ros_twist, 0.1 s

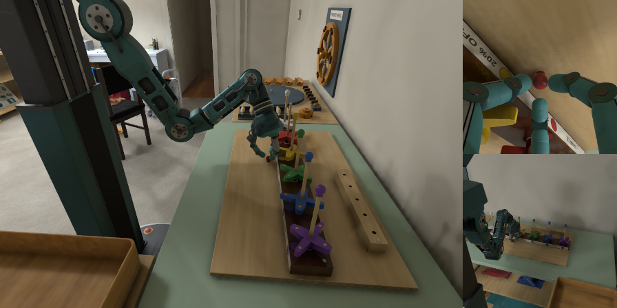R 517 45 46, 11 15 -98, -51 86 7, 22, tips 0 -20 153, 17 10 153, -17 10 153. Base. Camera 476 -694 476, -10 85 -51, 99 11 -1

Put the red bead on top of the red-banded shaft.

twist: {linear: {x: 0.002, y: 0.002, z: -0.038}, angular: {x: -0.01, y: -0.03, z: -0.04}}
gripper: {position: 0.023}
thumb: {thumb_x: 0.000, thumb_y: 0.000, thumb_z: 0.000}
index: {index_x: 0.000, index_y: 0.000, index_z: 0.000}
middle: {middle_x: 0.000, middle_y: 0.000, middle_z: 0.000}
cmd_vel: {linear: {x: 0.000, y: 0.000}, angular: {z: 0.00}}
